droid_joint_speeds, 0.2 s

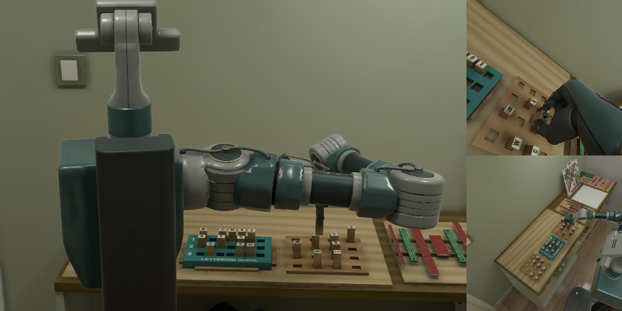R joints 105 108 -110 121 -119 56 -143, 399 -455 122, 1 -1 -100, 96 -27 1, 5, tips 15 32 124, 16 60 125, 7 44 64, -10 41 57, -22 41 52. Torso joints 662. Base. Camera -1240 45 830, 94 -17 -31, -17 -98 0

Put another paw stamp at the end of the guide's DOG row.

[-0.15, -0.42, -0.02, 0.50, -0.44, 0.28, 0.93, 1.00, 0.000, 0.000, 0.000, 0.000, 0.000, 0.000, 0.000, 0.000, 0.000, 0.000, 0.000, 0.000, 0.000, 0.000, 0.000, 0.000, 0.000, 0.000, 0.00]
